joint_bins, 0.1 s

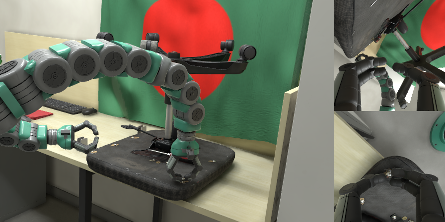R joints 25 20 5 12 -5 24 -159, 656 -583 74, 0 0 -100, -60 80 0, 7, tips 0 -15 129, 12 11 131, -12 7 131. L joints -9 17 -29 29 5 -30 -101, 681 -235 152, 58 -82 1, 58 42 70, 11, tips 0 15 130, 12 -13 131, -12 -14 131. Camera -406 -931 591, 90 36 -25, 39 -92 7

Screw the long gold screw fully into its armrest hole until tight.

127 128 129 128 127 128 170 3 128 130 127 128 126 127 128 129 127 128 128 128 128 128 128 128 22 128 128 128 128 128 128 128 128 128
